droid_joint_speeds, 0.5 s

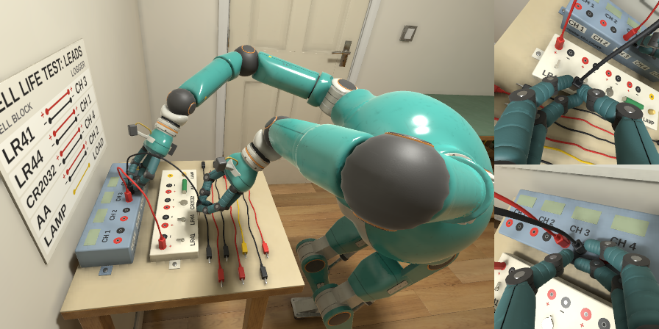R joints 130 56 -98 85 -87 37 -49, 704 -33 83, 50 43 -76, 42 -88 -22, 6, tips 0 -12 144, 12 17 147, -12 4 143. L joints 142 60 -100 128 -118 76 41, 537 78 106, 66 -1 -75, 32 -90 29, 0, tips 0 9 145, 12 -12 147, -12 1 143. Torso joints 322. Base. Camera 553 550 526, -18 -82 -55, -98 16 8

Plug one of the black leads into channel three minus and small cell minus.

[0.21, 0.43, 0.00, 0.45, 0.14, 0.17, -0.08, 0.86, 0.000, -0.007, 0.001, 0.000, -0.002, -0.001, 0.000, 0.010, 0.002, -0.03, -0.43, -0.01, -0.50, 0.20, 0.35, 0.44, 1.00, 0.000, 0.000, 0.000, 0.000, 0.000, 0.000, 0.000, 0.000, 0.000, -0.001, 0.000, 0.000, 0.000]
